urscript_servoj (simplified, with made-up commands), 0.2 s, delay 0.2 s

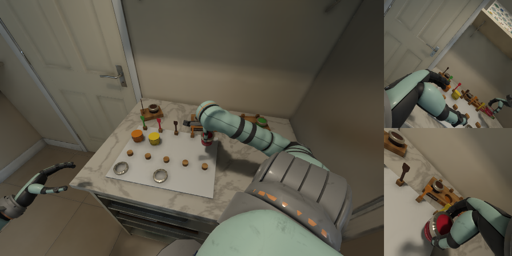R joints -5 58 9 132 82 -142 138, 322 -462 124, -1 1 -100, 43 -90 -1, 52, tips 14 8 105, 18 72 105, 4 72 105. L joints 42 22 -29 63 144 -68 18, 511 0 148, -50 -86 -3, -86 50 0, 68, tips 12 1 105, 18 -80 106, 3 -79 106. Torso joints 332. Base. Head -48 41. Camera 74 -65 588, 48 -56 -68, -74 -67 3
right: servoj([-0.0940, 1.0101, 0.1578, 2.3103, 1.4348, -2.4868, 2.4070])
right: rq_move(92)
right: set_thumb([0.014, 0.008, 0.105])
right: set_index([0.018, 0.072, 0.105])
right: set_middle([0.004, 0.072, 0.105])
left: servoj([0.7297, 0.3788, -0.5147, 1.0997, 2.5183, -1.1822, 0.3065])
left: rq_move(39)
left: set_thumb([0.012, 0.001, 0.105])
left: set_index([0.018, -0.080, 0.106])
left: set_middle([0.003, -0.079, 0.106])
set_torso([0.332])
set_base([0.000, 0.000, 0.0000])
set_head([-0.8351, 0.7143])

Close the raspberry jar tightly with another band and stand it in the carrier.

right: servoj([-0.0313, 0.9580, 0.3925, 2.4068, 1.5763, -2.1648, 1.4538])
right: rq_move(138)
right: set_thumb([0.016, 0.031, 0.101])
right: set_index([0.017, 0.058, 0.104])
right: set_middle([0.004, 0.063, 0.104])
left: servoj([0.7321, 0.3777, -0.5146, 1.0953, 2.5191, -1.1834, 0.3065])
left: set_index([0.017, -0.080, 0.106])
left: set_middle([0.004, -0.079, 0.106])
set_base([0.000, 0.000, -0.0002])
